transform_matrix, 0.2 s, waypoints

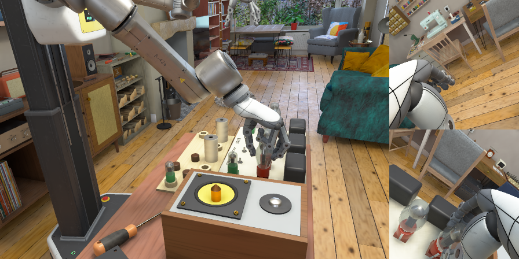R 703 -462 138, 1 -1 -100, 97 -26 1, 34, tips 14 25 134, 26 75 135, 7 75 135, -11 46 60. L 677 167 397, 0 0 -100, -100 0 0, 104, tips 9 10 133, 25 -112 135, 7 -113 135, -11 -113 131. Camera 607 -1113 488, -11 91 -40, 99 9 -5
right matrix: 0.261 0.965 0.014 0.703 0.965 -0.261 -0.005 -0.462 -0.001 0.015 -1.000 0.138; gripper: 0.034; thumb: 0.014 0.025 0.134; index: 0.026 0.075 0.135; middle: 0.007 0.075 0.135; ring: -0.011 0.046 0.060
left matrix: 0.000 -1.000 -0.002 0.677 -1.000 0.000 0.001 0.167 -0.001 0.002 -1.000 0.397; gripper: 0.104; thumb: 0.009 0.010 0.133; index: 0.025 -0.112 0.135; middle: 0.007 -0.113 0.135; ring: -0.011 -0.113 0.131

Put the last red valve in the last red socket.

right matrix: 0.265 0.964 0.012 0.702 0.964 -0.265 -0.005 -0.464 -0.002 0.013 -1.000 0.131; gripper: 0.019; thumb: 0.016 0.056 0.124; index: 0.024 0.060 0.131; middle: 0.006 0.062 0.130
left matrix: 0.001 -1.000 -0.003 0.678 -1.000 -0.001 0.002 0.167 -0.002 0.003 -1.000 0.396
